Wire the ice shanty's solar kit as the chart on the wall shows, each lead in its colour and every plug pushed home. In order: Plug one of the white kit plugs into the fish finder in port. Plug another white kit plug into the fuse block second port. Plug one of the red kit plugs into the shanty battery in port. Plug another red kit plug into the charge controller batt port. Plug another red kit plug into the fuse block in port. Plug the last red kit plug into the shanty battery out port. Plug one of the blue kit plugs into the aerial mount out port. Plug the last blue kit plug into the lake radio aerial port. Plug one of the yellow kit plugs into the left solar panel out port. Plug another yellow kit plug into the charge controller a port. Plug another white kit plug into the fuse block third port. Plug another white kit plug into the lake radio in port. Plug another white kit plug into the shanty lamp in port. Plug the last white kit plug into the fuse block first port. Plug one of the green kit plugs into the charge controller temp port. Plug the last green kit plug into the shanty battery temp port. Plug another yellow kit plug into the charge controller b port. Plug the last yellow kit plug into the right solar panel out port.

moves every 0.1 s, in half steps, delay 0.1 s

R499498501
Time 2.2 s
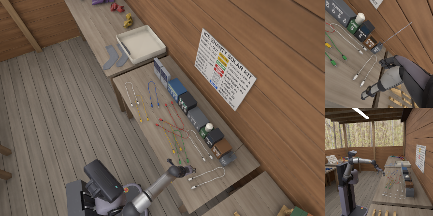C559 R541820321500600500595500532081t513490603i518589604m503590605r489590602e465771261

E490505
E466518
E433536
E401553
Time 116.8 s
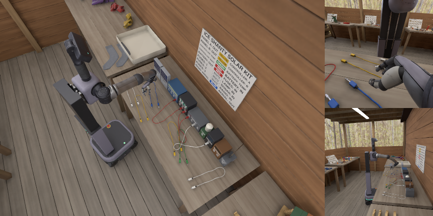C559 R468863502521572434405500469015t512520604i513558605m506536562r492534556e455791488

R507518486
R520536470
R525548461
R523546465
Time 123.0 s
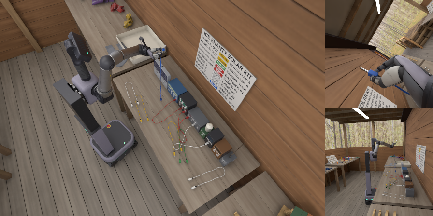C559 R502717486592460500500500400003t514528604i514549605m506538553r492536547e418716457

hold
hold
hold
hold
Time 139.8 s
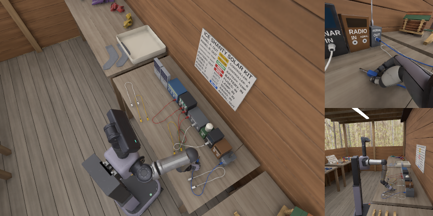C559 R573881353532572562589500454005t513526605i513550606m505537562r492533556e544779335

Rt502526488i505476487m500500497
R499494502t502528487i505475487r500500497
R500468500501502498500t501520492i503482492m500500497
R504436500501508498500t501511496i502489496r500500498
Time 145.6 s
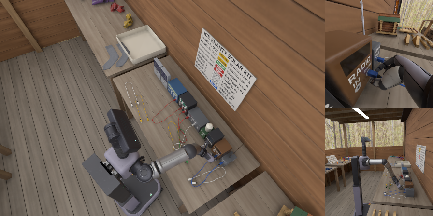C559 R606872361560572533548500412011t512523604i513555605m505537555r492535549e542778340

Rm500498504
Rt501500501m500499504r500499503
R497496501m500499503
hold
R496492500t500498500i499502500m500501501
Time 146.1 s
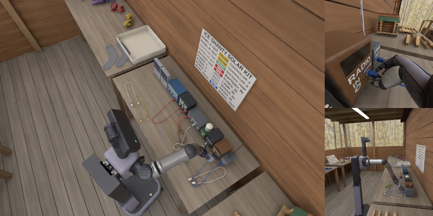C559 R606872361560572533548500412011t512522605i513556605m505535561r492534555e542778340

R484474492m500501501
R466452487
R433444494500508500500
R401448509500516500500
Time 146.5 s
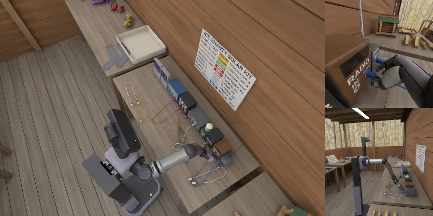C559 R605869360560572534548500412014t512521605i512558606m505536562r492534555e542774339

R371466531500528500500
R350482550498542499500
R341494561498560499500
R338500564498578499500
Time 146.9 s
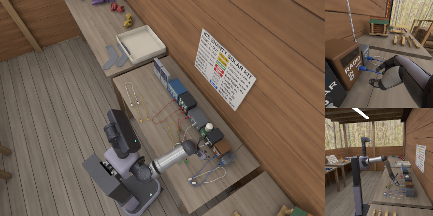C559 R587863363564572526537501407015t512520605i512558606m505536562r492534555e538767343

R345502563500590500500
R357502558499598502500
R372502555499602502500
R385504550501604503500
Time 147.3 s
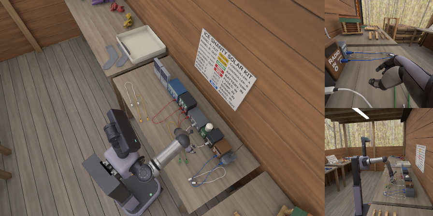C559 R562862373570571491486501401015t512520605i512558606m505536562r492534555e530777357

R397504545501604503500
R405504543501604503500
R411506539499604502500
R417508538499604502500
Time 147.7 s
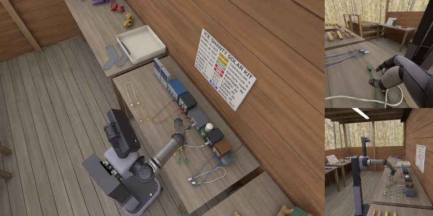C559 R545863379553572455434501425015t512520605i512558606m505536562r492534555e525790362

R418514536499604502500
R422524529500600500500
R435538507500580500500
R458546485500556500500
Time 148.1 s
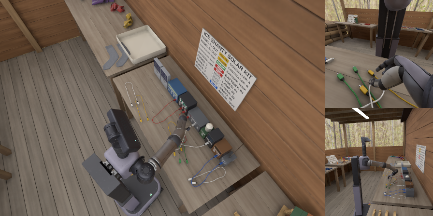C559 R533865384524572435406501466015t512520605i512558606m505536562r492534555e521800363

R477538479500532500500
hold
R495508493
hold
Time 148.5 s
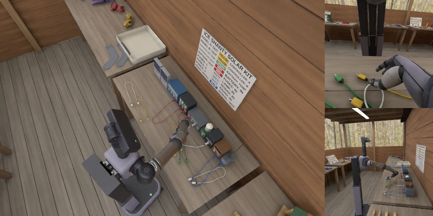C559 R527872382507572431400501490015t512520605i512558606m505536562r492534555e524803359

hold
hold
hold
R500510482502502501500
R502522467501502503500
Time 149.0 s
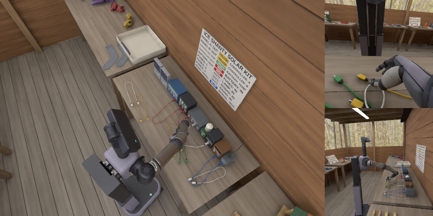C559 R527872381507572431400501490015t512520605i512558606m505536562r492534555e525803359

R505534453
R504542450
R503544456
R501540469t500505500i500495500
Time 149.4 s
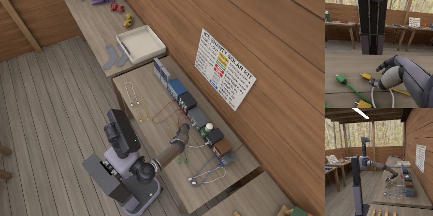C559 R528876375506572431400499491015t512520605i512558606m505536562r492534555e528803355

R500526482t500506500i500494500
Ri500494500
Rt500505500i501494500
Rt500504500i501494500
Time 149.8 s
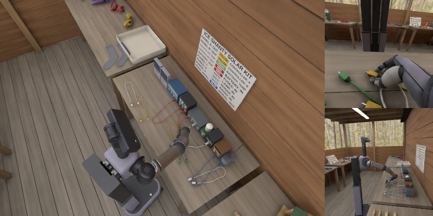C559 R528881371506572431400499491007t513525605i513553606m505536562r492534555e529805353

R496502498t500505500i501494500
Rt500505498i501494498
Rt501516494i503484493m500500498r500500498
Rt502526488i505476487m500500497
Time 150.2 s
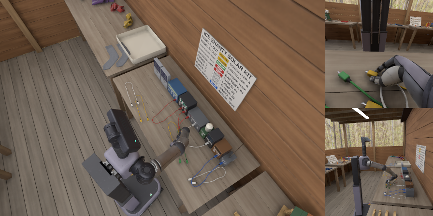C559 R528882371506572431400499491003t514527605i514549606m505536562r492534555e529805353

R498500499t502528487i505474486r500500498
R498494499m500500497r500500498
R498470499500498500500r500500498
R499436502500488500500t501524490i504477489m500500497r500500498
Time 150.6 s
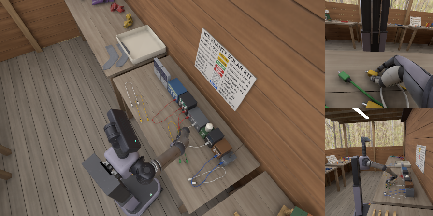C559 R528881371506572431400499491002t514528604i513548605m505537558r492534552e529805353

R499400502500466500500t500516494i503485494r500500498e524402506
R499372502498440499500t500512496i502488496m500500497r500500498e513382518
R502358501498418499500t501515495i501485494r500500498
R504352502497404496500t503518493i502482492m500500498r500500498
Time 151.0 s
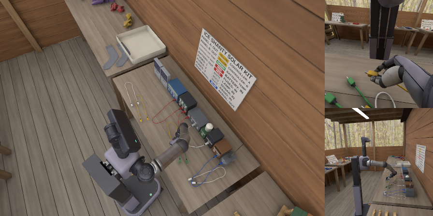C559 R529863372524572435406499465002t512528604i513549606m505537555r492534550e533787354

R508354502496398495500t503521492i504479490m500501498r500501498
R512356504494396494500t504523490i505477489e461360513
R515360506495396493500t504526488i505475487e441348509
R520360506494396490500t504527487i505474486r500501499e432344496
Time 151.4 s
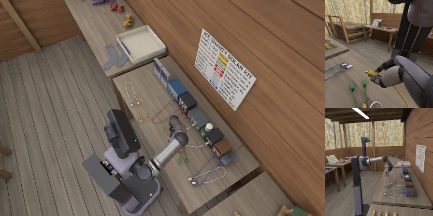C559 R532843373554571454435501424002t513528604i513549605m505538553r492535548e530771356

R522358505495398488500t504527488e422342477
R528354503494398486500e423348453
R531350505496398482500
R535344507498400478500t503524489i504476488
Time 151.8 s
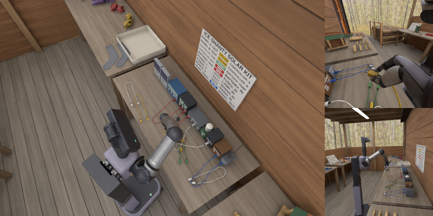C559 R537820375574566491487502401002t513529604i514549605m505538553r492536547e519745353

R540338510502402474500t504526488i505474486
R545332510508406468500e481410343
R547330514514412465500e493434329
R548330516521420461500e524472321
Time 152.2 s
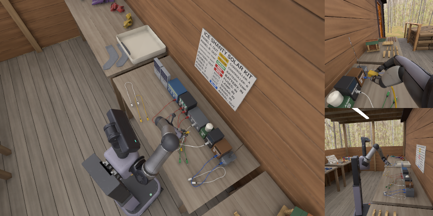C559 R544794378576555534540501408002t513528604i513549605m506538553r492536547e512726334

R547332518530430457500e556514326
R547334518538440454500e582554340
R545342517544452455500e590578369
R544354514547462457500e584588400
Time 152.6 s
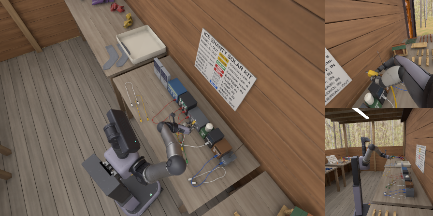C559 R552764383564526572575501434002t513528604i513549605m506538553r492536547e522728301

R536374512545472462500e571582434
R528394510542480468500e557574460
R523412508539486473500e543558478
R520424506534490477500e527540487
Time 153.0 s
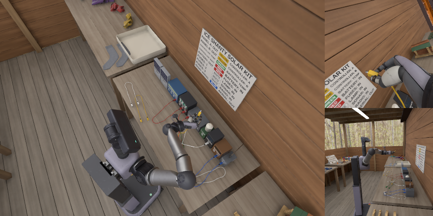C559 R556746385556500583583500444002t513528604i513549605m506538553r492536547e530737293

R517432507534492479500e516524495
R512434507531494480500
R511434506531494480500
R508434506530496482500
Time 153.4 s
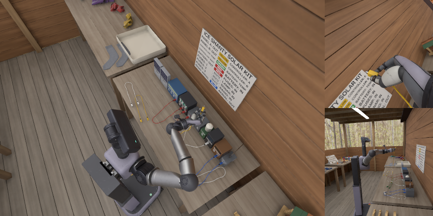C559 R559734386551479583585500448002t513528604i513549605m506538553r492536547e534742291

R506434505530496482500
R504436505526498484500
R500454504519498490500
hold
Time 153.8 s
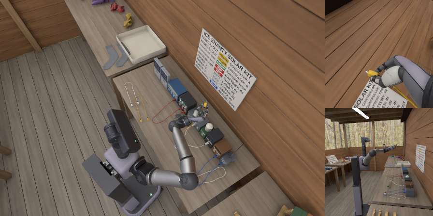C559 R560722386546460579586500450002t513528604i513549605m506538553r492536547e534742293

hold
R497496501
R497498501501500498500
hold
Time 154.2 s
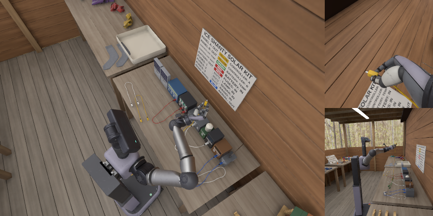C559 R560721386546458578587501450002t513528604i513549605m506538553r492536547e534742293

hold
hold
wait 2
B500502500
B502506500
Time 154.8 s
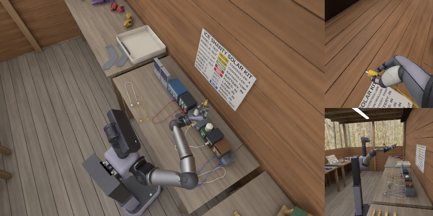C559 R560721386545458578587500450002t513528604i513549605m506538553r492536547e534742294

B503511500
B505517500
B506522500
B508528500
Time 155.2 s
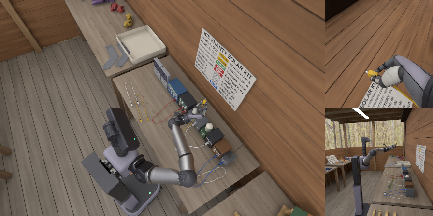C559 R558721390545458578587500450002t513528604i513549605m506538553r492536547e531741298

B509533500
Rt504523490i504478489 B511538500
Rt503515495i502485494 B512543500
Rt503512496i502488495 B513547501
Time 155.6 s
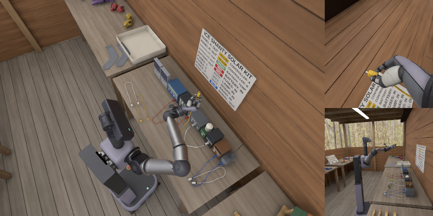C559 R550721405545458578587500450002t514528604i514549605m506538553r492536547e522741315

B514551501
Rt501513496 B515555500
B516558500
B517561500
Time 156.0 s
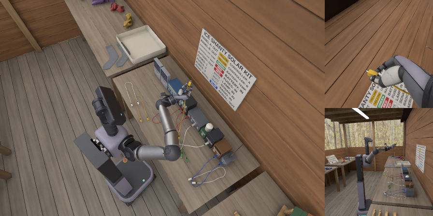C559 R539721423545458578587500450003t515528604i513549605m506538553r492536547e513742330

B518564500
Rt501516494i503485494 B518567500
Rt501518493i503482493 B519568501
Rt502521492i504480491 B519570501
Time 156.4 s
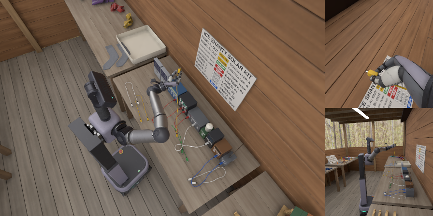C559 R523721451545458578587500450003t514528604i514549605m506538553r492536547e494742362

Rt502518493i503482492 B520571500
Rt501512496i502487495 B520571500
B520571500
B519571501
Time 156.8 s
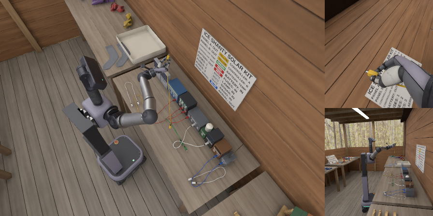C559 R507721479545458579587500450003t514528604i513549605m506538553r492536547e478742389

B519570501
B519568500
B519566500
B518564500
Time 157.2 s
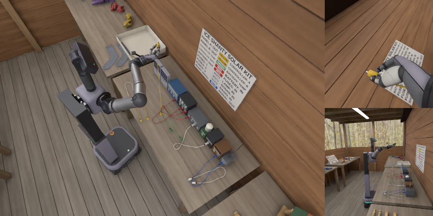C559 R492721503545458579587500450003t514528604i513549605m506538553r492536547e466742410

B517562500
B516559500
B515556501
R498498499 B515552501
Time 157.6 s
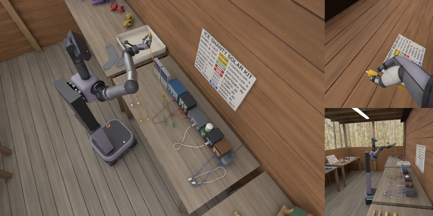C559 R478721528545458579587500450003t514528604i513549605m506538553r492536547e452742434

B514548500
B512543500
B510539500
B509534500
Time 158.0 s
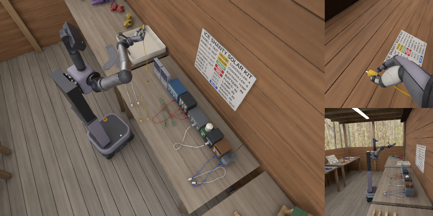C559 R467721547545458579587500450003t514528604i513549605m506538553r492536547e441742453

B508529500
B507523500
B505518500
B504512500
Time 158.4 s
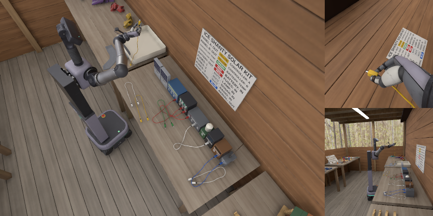C559 R460721559545458579587500450003t514528604i513549605m506538553r492536547e434742465

B502507500
hold
hold
hold
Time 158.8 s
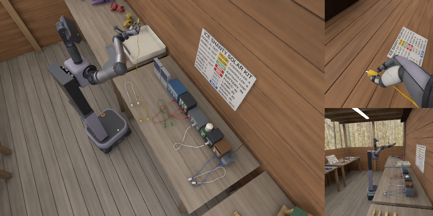C559 R458721562545458579587500450003t514528604i513549605m506538553r492536547e432742468

hold
hold
hold
R494534490490506506500
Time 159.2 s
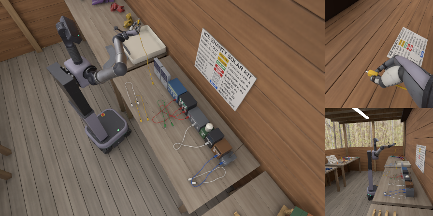C559 R458721561545458579587500450003t514528604i513549605m506538553r492536547e432742468

R489572478477514513500t500512496
R482612474464520521500
R474636477455524528500t500514496i503486495
R471652482452526535500t501517494i503483493
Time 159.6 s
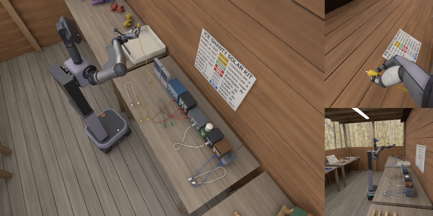C559 R458731559551468579584500446003t514528604i513549605m506538553r492536547e433742467

R470660484450526539500t501520493i503480492
R471664487451526542500t502522491i504478490
R473666488453526541500t502524489i504476488e493476569
R476666490456524540500t504527487i504473485e474458582
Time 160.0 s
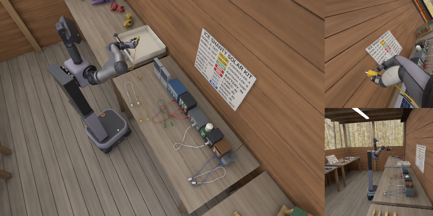C559 R454757556565501576576500435002t513528604i515549606m506538553r492536547e433742473

R479664489459524539500e459446594
R483664489463524539500t505526488e459458603
R488666489466524538500e481492603
R493668492471522537500
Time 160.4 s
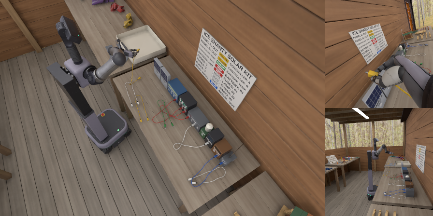C559 R450788554571535561565500424002t512529604i513549605m506538553r492536547e428735492

R498668495474518536500
R503670499476516532500
R508670502479514530500
R516670508482512525500
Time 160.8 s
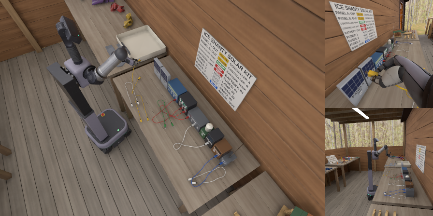C559 R451813553569554549558500418002t513529604i513549605m506538553r492536547e431741503

R525668513486510522500
R537666520488508518500
R549662526492506516500
R566650538493504512500
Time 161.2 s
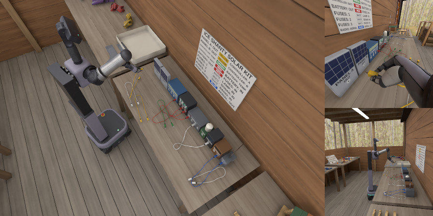C559 R454840554564567539552500415002t513529604i513549605m506538553r492536547e435758515

R580638545495504509500
R590612553
R593586554498500504500i506474486
R588556552
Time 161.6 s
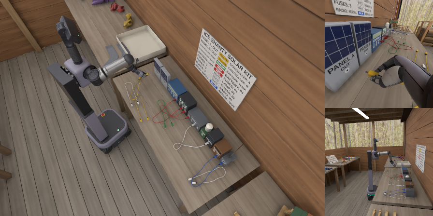C559 R466864561561572534549500413002t513529604i513549605m506538553r492536547e435776523

R577534546
R552516530
R527504517
hold
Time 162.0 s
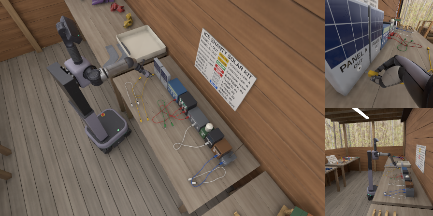C559 R480872568560572534550500413002t513529604i513549605m506538553r492536547e433787526

Rt504520492i504480491
Rt503512496i502488495
hold
hold
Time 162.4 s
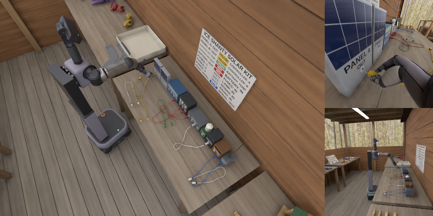C559 R480872569560572534550500413003t514528604i513549605m506538553r492536547e433787526

hold
hold
R504496502500510500500
R505496503499520502500
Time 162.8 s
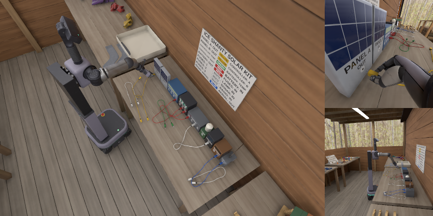C559 R480872569560572534550500413003t514528604i513549605m506538553r492536547e434787526

R508496506499520502500
R508496506
R508498506
R510498507
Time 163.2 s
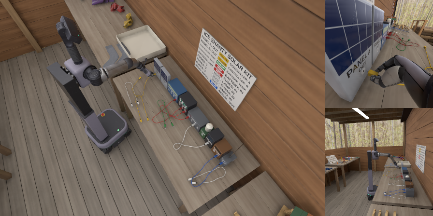C559 R482872569562573529542500409003t514528604i513549605m506538553r492536547e432789527

R510498507
R509498509
R509498509
R511496508t501514496i502485495
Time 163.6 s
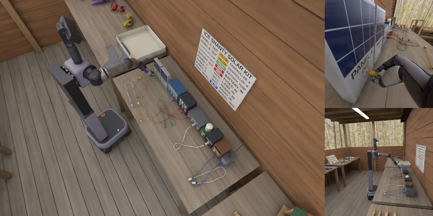C559 R484872571562573528541500409003t514528604i513549605m506538553r492536547e431791528

R515496510t502516494i503483493
R517498511t503519493i504480492
R518498514t504521491i504477489
R518498514t505523490i505474488
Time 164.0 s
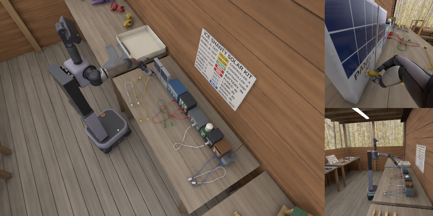C559 R485872571562573528541500409002t512529604i513550606m506538553r492536547e431793529

R518498514t506525488i506472485
R514498512t506524489
R512498511
R513498509i506472486
